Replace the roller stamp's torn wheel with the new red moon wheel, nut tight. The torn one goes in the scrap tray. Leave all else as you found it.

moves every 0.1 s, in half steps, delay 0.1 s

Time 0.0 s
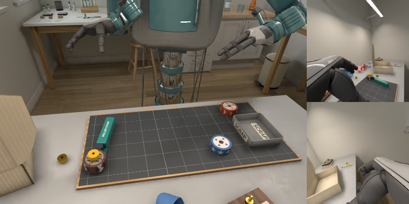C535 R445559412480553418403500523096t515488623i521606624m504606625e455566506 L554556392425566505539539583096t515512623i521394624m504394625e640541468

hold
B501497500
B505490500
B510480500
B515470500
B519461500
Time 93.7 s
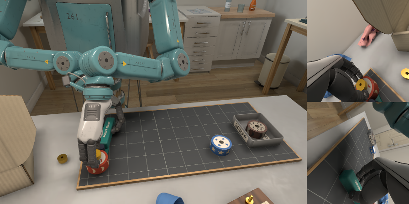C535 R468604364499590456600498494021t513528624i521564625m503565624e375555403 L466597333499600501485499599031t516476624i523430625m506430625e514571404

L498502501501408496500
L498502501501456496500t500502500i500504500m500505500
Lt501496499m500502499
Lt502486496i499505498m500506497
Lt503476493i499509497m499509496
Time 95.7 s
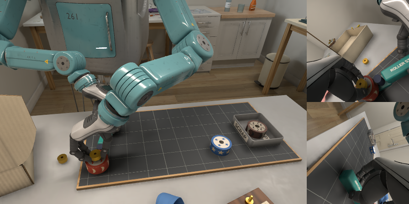C535 R468604364499590456600498494021t513528624i521564625m503565624e375555403 L466597333500600501600499503019t515471624i523437625m506438625e528552389

L501502498500610500500t500501500i500499500m500499500
L501502498500580500500i499498500m500499500
L501502498500538500500t500501500i499498500m500498500
L502504499501486498500t500501500i500497500m500497500
L502504499501436498500t500504500i500495500m500493500
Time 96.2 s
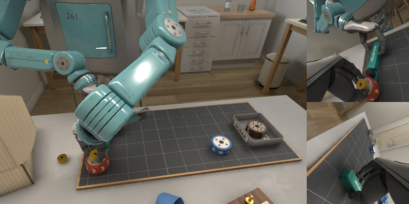C535 R468604364499590456600498494021t513528624i521564625m503565624e375555403 L466597333499600501573501431023t515474624i523435625m506436625e507540377

L502504499501404498500t500504500
L502502499500388500500i500497500m500496500
L501502496498380499500t500501500
L501502498500380500500t500499500
L500500500499382502500e533550566
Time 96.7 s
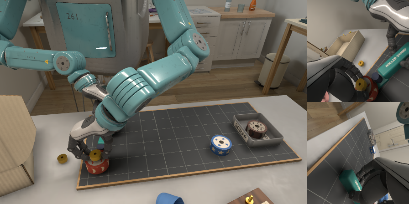C535 R468604364499590456600498494021t513528624i521564625m503565624e375555403 L466597333502600501600498507033t515478624i523430625m506430625e528553390

L501500498499384502500
L499502498499382502500
L499502496500380500500e446554534
L499502496498378499500
L501502498501376498500
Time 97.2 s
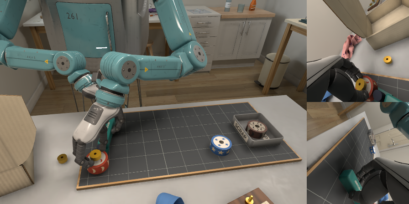C535 R468604364499590456600498494021t513528624i521564625m503565624e375555403 L466597333500600501542499591032t515477624i523430625m506430625e528566403

L501502498501376498500t500497500i501503500m500503500e396518492
L501502498501376498500t500495500i501505500m500505500
L501502498501384498500t500495500m500505500e393488474
L498502501501424496500t500498500i500505500m500505500
L498502499501468496500i500502500m500502500
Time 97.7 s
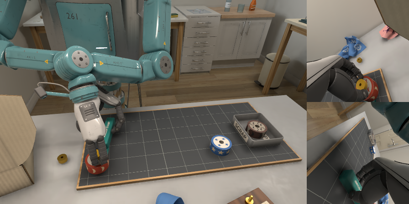C535 R468604365499590456600498494021t513528624i521564625m503565624e375555403 L466597333498600500437499578025t515474624i524434625m506434625e501570402

Lt501493498i499503499m500502499
L501502498502510501500t502486496i499506498m500505497
L501502498502552501500t502484496m500506497
L501502498500596500500t502483495i499508497m500507497
L501502498500620500500t502482495e616500516
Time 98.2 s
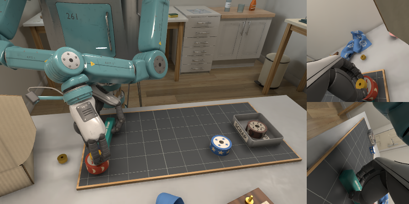C535 R468604364499590456600498494021t513528624i521564625m503565624e375555403 L466597333500600501438499579020t515471624i524436625m506437624e501570402

L501502498500624500500t502480493i498510497m499508497
L501502498501624502500t502478493i498511497m499509497
L501502498501624502500t502477492
L501502498501622502500i498512496m500509496
L501502498501618502500t502476492i498513496m500510496
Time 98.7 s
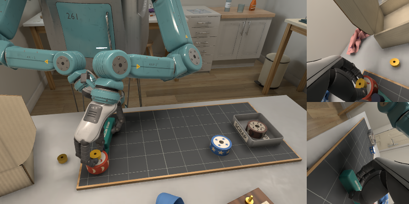C535 R468604364499590456600498494021t513528624i521564625m503565624e375555403 L466597333501600500542499591019t515470624i524436625m506437624e528565403

L501502498501618502500
L501502498501616502500
L501502498501618502500
L499502498499622502500t502480493i499512496m500509496
L499502498499618502500t501491498i499505499m500504499
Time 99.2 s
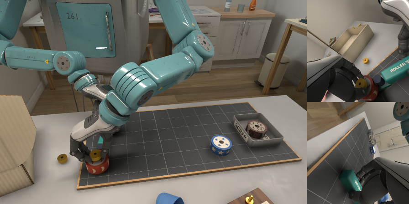C535 R468604365499590456600498494021t513528624i521564625m503565624e375555403 L466597333501600501600499506018t515470624i524436625m506437624e529553390

L500502500500612500500t500501500i500499500m500499500
L500500500500586500500i499498500
L500500500500544500500t500501500i500498500m500498500
R494530500 L501502498501492498500t500501500i500497500m500497500
L501504496501440498500t500503499i500496500m500495500
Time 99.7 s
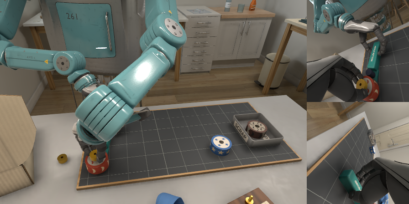C535 R468604365499590456600498494021t513528624i521564625m503565624e375555403 L466597333499600501572501431023t515473624i524434625m506436625e507540377

L503504497501406498500t500504499
L504504499500388500500m500497500
L502502499500380500500t500502500i500499500
L500502500500380500500e567550570
L498502499499384502500t500500501m500499501e534552567
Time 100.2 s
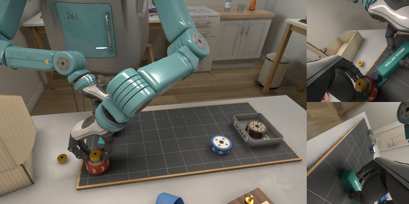C535 R468604364499590456600498494021t513528624i521564625m503565624e375555403 L466597333501600501600499505032t515477624i524430625m506431625e528553390

L499502498499384502500
L501500496500382500500
L501500496500380500500e450552533
L499502496498378499500
L501504498501376498500
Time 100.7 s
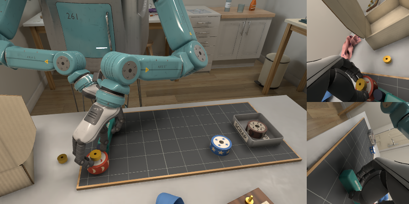C535 R468604364499590456600498494021t513528624i521564625m503565624e375555403 L466597333500600501544499590032t515477625i524430625m506429626e528566403

L501502498501376498500t501497500i500502500m500503500e395520494
L501502498501376498500t501494500i500504500m500506500
L499502498501382498500i500504500e388488475
L498502501501422496500t500499500i500504500m500506500
L498502499501470496500t500501500i500504500m500504500
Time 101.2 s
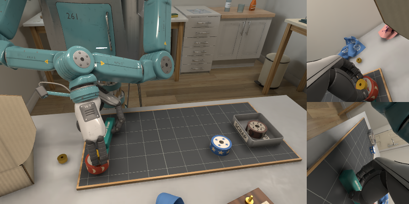C535 R468604364499590456600498494021t513528624i521564625m503565624e375555403 L466597333498600500439499579025t515474625i524433625m506434626e501571402

Li500504500m500501499
Lt500492498i500502499m500504498
L498502499502506501500t501486496i499504498m500506497
L501502498502544501500t501485496i499504498m500507497
L501502498502590501500t501485496i499507498m500508497
